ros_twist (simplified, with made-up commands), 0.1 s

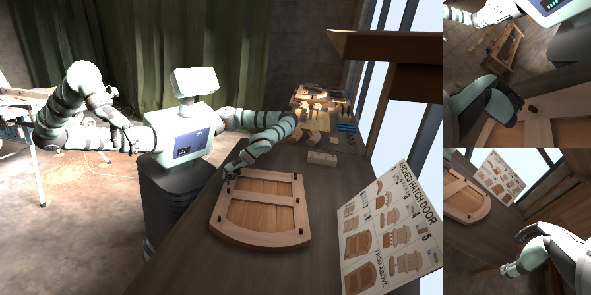R 401 -386 346, 0 0 -100, 96 29 0, 59, tips 12 3 104, 18 75 105, 3 75 105. L 407 -6 79, -5 -11 -99, 37 92 -12, 0, tips 17 -37 67, 14 -41 104, 5 -36 62. Base. Camera 1035 -587 641, -68 59 -43, 65 76 1

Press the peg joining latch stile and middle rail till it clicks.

right_twist: {linear: {x: 0.000, y: 0.000, z: 0.000}, angular: {x: 0.00, y: 0.00, z: 0.00}}
right_gripper: {position: 0.058}
right_thumb: {thumb_x: 0.000, thumb_y: 0.000, thumb_z: 0.000}
right_index: {index_x: 0.000, index_y: 0.000, index_z: 0.000}
right_middle: {middle_x: 0.000, middle_y: 0.000, middle_z: 0.000}
left_twist: {linear: {x: 0.006, y: 0.011, z: -0.053}, angular: {x: -0.09, y: -0.04, z: -0.09}}
left_gripper: {position: 0.000}
left_thumb: {thumb_x: 0.000, thumb_y: 0.000, thumb_z: 0.000}
left_index: {index_x: 0.000, index_y: 0.000, index_z: 0.000}
left_middle: {middle_x: 0.000, middle_y: 0.000, middle_z: 0.000}
cmd_vel: {linear: {x: 0.000, y: 0.000}, angular: {z: 0.00}}
